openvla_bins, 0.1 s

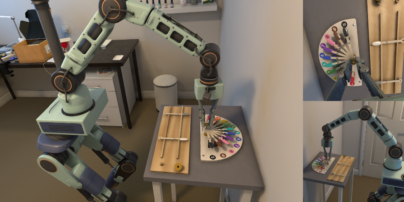R 223 82 889, 10 84 54, -100 7 7, 17. Base. Camera 648, -10 -84 -54

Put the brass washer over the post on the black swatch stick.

128 128 129 128 128 129 0 128 128 128
